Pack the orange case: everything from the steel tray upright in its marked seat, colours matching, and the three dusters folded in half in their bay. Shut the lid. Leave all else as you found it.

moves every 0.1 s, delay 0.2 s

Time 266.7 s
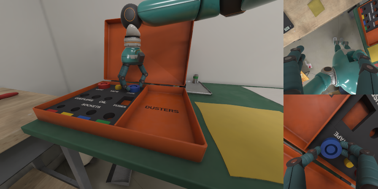C522 R490530348500600500413500451045t500469645i512530646m488532646e564462335 L426429221500600500573500568126t500575645i512426647m488426647e430405155 E457523

Rt500498500i500503500m500503500
Rt500497500i500504500m500504500
Rt500493500i500507500m500506500
hold
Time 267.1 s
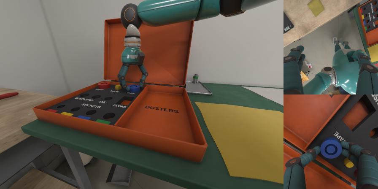C522 R490530348500600500413500451051t500466645i512533646m488534646e564462335 L426429221500600500573500568126t500575645i512426647m488426647e430405155 E457523

Ri500505500
hold
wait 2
R500497500t500505500i500495500m500495500
R500492500
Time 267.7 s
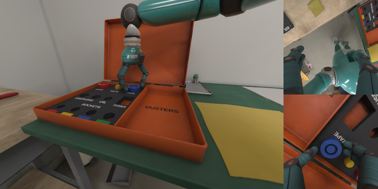C522 R490530348500600500413500451063t500459645i512540646m488540646e564462335 L426429221500600500573500568126t500575645i512426647m488426647e430405155 E457523

R500484499t500505500m500495500
R502478498t500505500i500495500m500495500
R507472494500501500500t500504500m500495500
R513471490500502500500t500504500i500496500
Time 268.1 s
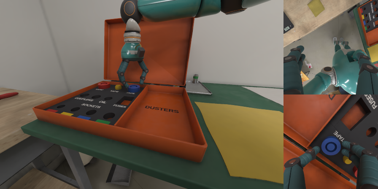C522 R490525348500600500413500451054t500464645i512535646m488535646e564461335 L426429221500600500573500568126t500575645i512426647m488426647e430405155 E457523

R524479482500504500500t500503500i500498500
R535490476500506499500i500498500
R541496473499507499500t500504500i500497500m500496500
R542497473499508500500t500500501i500499500m500499500e542486483
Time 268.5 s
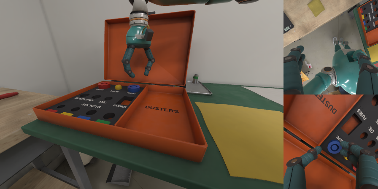C522 R498515342500600501411500455045t500469645i512531646m488531646e571456333 L426429221500600500573500568126t500575645i512426647m488426647e430405155 E457523

R543498476499508500500t500499500
R545498479499507500500
R547499484500507500500
R548499489500508500500
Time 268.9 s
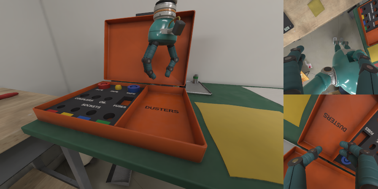C522 R517514331500600500406500466043t500469645i512530646m488529646e589451326 L426429221500600500573500568126t500575645i512426647m488426647e430405155 E457523

R549499494499508500500
R549499497499508499500
R549498498500508499500
R549498499500508500500
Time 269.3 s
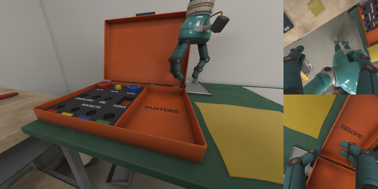C522 R538514327499600500403499477044t500469645i512530646m488530646e608445311 L426429221500600500573500568126t500575645i512426647m488426647e430405155 E457523

R548499505499508500500e524491459
R546499514500509499500e517495468
R539499526501509499500e509497482
R531499536503509499500e502499495
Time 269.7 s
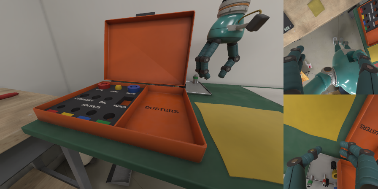C522 R559513328499600500401499489044t500469645i512530646m488530646e621439292 L426429221500600500573500568126t500575645i512426647m488426647e430405155 E457523

R522499543503509499500
R515499546503508499500
R511499548503507499500
R510499548504507499500
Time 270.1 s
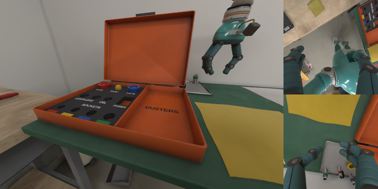C522 R570513342500600503400500501044t500469645i512530646m488530646e622439289 L426429221500600500573500568126t500575645i512426647m488426647e430405155 E457523

R510499548504507499500
R510499548504507499500
R510499547504507500500
R510499547504507500500
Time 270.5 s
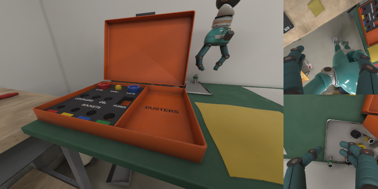C522 R575512363501600507401501512044t500469645i512530646m488530646e617441299 L426429221500600500573500568126t500575645i512426647m488426647e430405155 E457523

R509500543503507499500
R508502538503507499500
R507507532503505499500
R506511524
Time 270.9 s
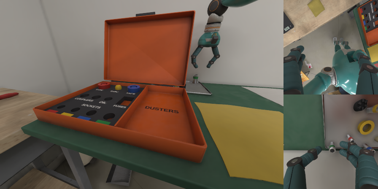C522 R579512385503599511403500524044t500469645i512530646m488530646e610445310 L426429221500600500573500568126t500575645i512426647m488426647e430405155 E457523

R505514515501501500500
R503515509
R501512505
R500507502
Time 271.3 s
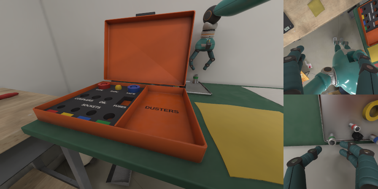C522 R582517394503599513404500527044t500469645i512530646m488530646e604450316 L426429221500600500573500568126t500575645i512426647m488426647e430405155 E457523

R500503501
hold
hold
hold
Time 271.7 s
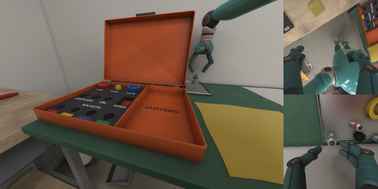C522 R582520395504599513404500527044t500469645i512530646m488530646e603451317 L426429221500600500573500568126t500575645i512426647m488426647e430405155 E457523

R500502500t500501500m500499500
R500505500t500506499i500496500m500496499
R500509499t500501500i500499500m500499500
R500512499t500506499i500495499m500495499
R500514499t500500501i500499501m500500501
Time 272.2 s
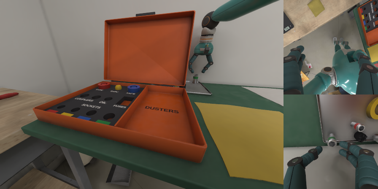C522 R582521395504599513404500527041t500470645i512529646m488528646e603451318 L426429221500600500573500568126t500575645i512426647m488426647e431405155 E457523

R500513499t500504500i500497500m500497500
R500510500t500498501i500501501m500501501
R500506500
hold
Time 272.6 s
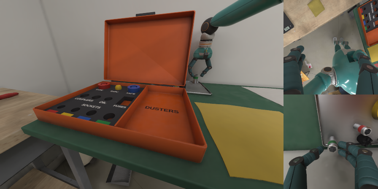C522 R582527395504599513404500528035t500474645i512526646m488526646e603452318 L426429221500600500573500568126t500575645i512426647m488426647e430405155 E457523

hold
R500500500
hold
Rt500505500i500495500m500495500
Rm500494500
Rt500506500i500494500m500494500
Rt500506500i500494500m500494500
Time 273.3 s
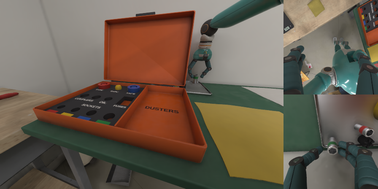C522 R582528395504599513404500528036t500473646i512526647m488526647e603453318 L426429221500600500573500568126t500575645i512426647m488426647e430405155 E457523

Rt500505500i500494500m500494500
Rt500506500i500494500m500494500
Rt500501500i500494500m500499500
Rt500506498i500496498m500495498
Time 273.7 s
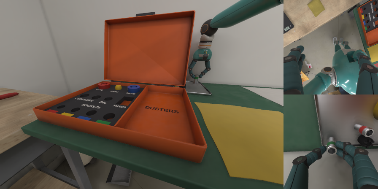C522 R582528395504599513404500527022t500480646i512519647m488519647e603453318 L426429221500600500573500568126t500575645i512426647m488426647e431405155 E457523

Rt500512495i500492496m500491496
Rt500517493i500489495m500488495
Rt500516493
Ri500489496m500488496
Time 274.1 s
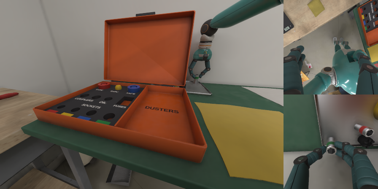C522 R582528395504599513404500527018t500482646i512517646m488517647e603453318 L426429221500600500573500568126t500575645i512426647m488426647e430405155 E457523

Rt500515494
hold
hold
R500496500
R500491500
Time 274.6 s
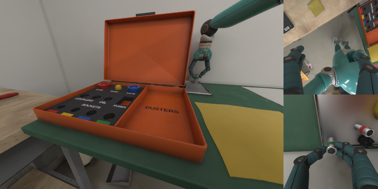C522 R582528395504599513404500527017t500483645i512517646m488517647e603453318 L426429221500600500573500568126t500575645i512426647m488426647e430405155 E457523

R500484500
R500478497
R500476487500497500500
R500477476500494500500
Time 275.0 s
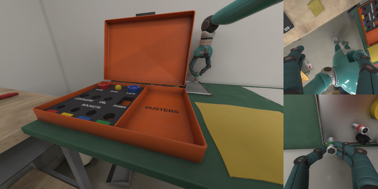C522 R582525395504599513404500527017t500483645i512517646m488517647e603452318 L426429221500600500573500568126t500575645i512426647m488426647e430405155 E457523

R500483464500491500500
R499490454499489500500
R497494451499488500500e524485465
R495495451499487500500e522489465
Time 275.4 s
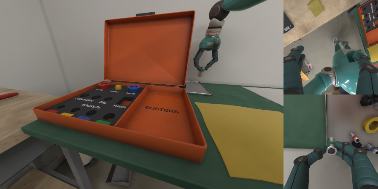C522 R582515383503599514402500517017t500483645i512517646m488517647e610446309 L426429221500600500573500568126t500575645i512426647m488426647e430405155 E457523

R491496452500486501500
R488496452499486500500
R484496453499486500500
R481498454499486500500
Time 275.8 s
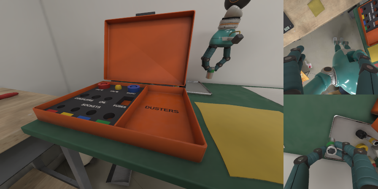C522 R579513362500599515400500498017t500483645i512517646m488517647e619440294 L426429221500600500573500568126t500575645i512426647m488426647e430405155 E457523

R478498456499485501500
R477498457499485501500
R474498459499485500500e505501489
R469499462500485500500e503504498
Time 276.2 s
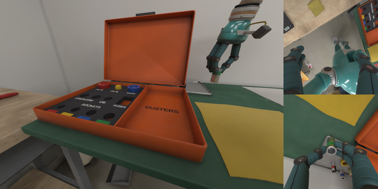C522 R572512344497599514402500479017t500483645i512517646m488517647e624436283 L426429221500600500573500568126t500575645i512426647m488426647e430405155 E457523

R464500467500484500500
R462500472499484501500
R470500482499489501500
R480500491499493500500
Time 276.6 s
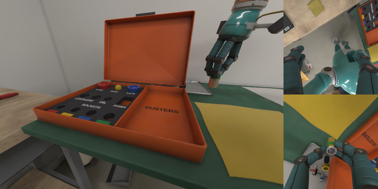C522 R557512326494599513411501454017t500483645i512517646m488517647e625437282 L426429221500600500573500568126t500575645i512426647m488426647e430405155 E457523

R485500495499495500500
R486500496500495500500e491493511
R485500496500495501500e486482507
R485500495500495500500e483478505
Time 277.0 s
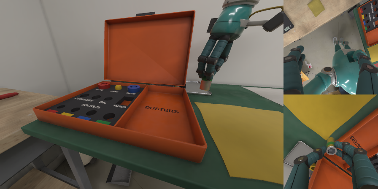C522 R549512322493599511416500445017t500483645i512517646m488517647e622438289 L426429221500600500573500568126t500575645i512426647m488426647e430405155 E457523

R476501493500492500500e480486515
R463502489500488501500e479510536
R454501487500486501500e478539555
R452500488500485501500e472559562
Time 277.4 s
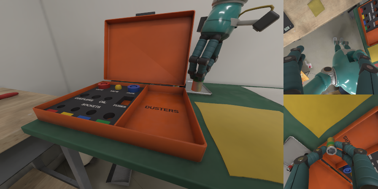C522 R539512319492599511423500436017t500483645i512517646m488517647e614431294 L426429221500600500573500568126t500575645i512426647m488426647e430405155 E457523

R451502488500484500500e458564562
R452501487500485500500e448558551
R450500485500485501500
R451500486500485501500
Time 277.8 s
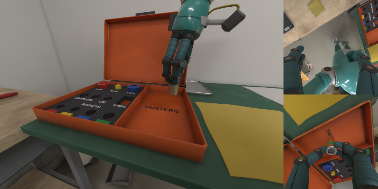C522 R519513313489599508440500420017t500483645i512517646m488517647e602452319 L426429222500600500573500568126t500575645i512426647m488426647e430405155 E457523

R453504485500484500500
R452502486500484500500e440515515
R454503487500486500500e446510509
R460506489500489500500
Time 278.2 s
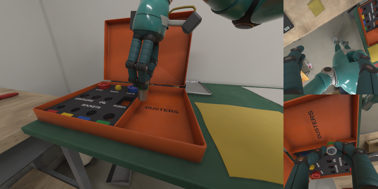C522 R498514307487599505460500409017t500483645i512517646m488517647e575470333 L426429221500600500573500568126t500575645i512426647m488426647e430405155 E457523

R468509491500493501500
R477513493
R484512496
R490508498
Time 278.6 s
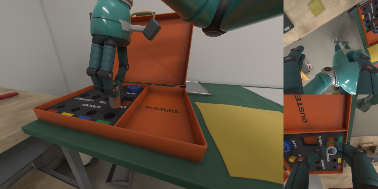C522 R482517302487599503473500404017t500483645i512517646m488517647e555475335 L426429221500600500573500568126t500575645i512426647m488426647e431405155 E457523

R495504498
hold
hold
hold
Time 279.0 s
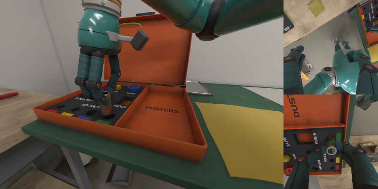C522 R478520301486599503473500404017t500483645i512517646m488517647e550478335 L426429221500600500573500568126t500575645i512426647m488426647e430405155 E457523

hold
R501501501
R501502501
R501503501
R502504501
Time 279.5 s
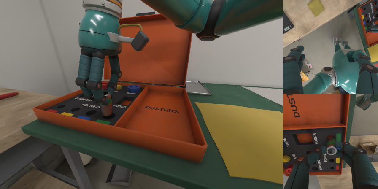C522 R478521301486599503473499404017t500483645i512517646m488517647e550478335 L426429221500600500573500568126t500575645i512426647m488426647e430405155 E457523

R502505501
R501505500
R500505500
R499505500
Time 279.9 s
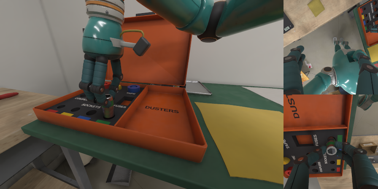C522 R479523302486599503472499404017t500483645i512517646m488517647e551479335 L426429221500600500573500568126t500575645i512426647m488426647e430405155 E457523

R500505500
R500505500
R500505500
R500505500
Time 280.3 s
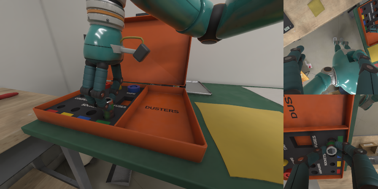C522 R479525302486599503473499404017t500483645i512517646m488517647e552480335 L426429221500600500573500568126t500575645i512426647m488426647e430405155 E457523

R500505499
R500505499
R500504500
R500504500
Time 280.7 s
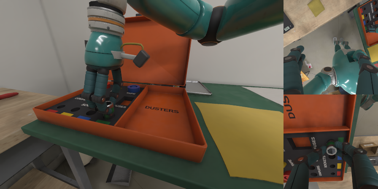C522 R479527302486599503473499404017t500483645i512517646m488517647e552482334 L426429221500600500573500568126t500575645i512426647m488426647e430405155 E457523

R500499500
hold
hold
hold
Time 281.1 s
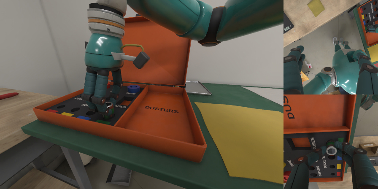C522 R479528302486599503473499404017t500483645i512517646m488517647e552482334 L426429221500600500573500568126t500575645i512426647m488426647e430405155 E457523

hold
R500500500
Rt500508497i500495498m500494498
Rt500501500i500499500m500499500
Rt500498500i500501500m500501500
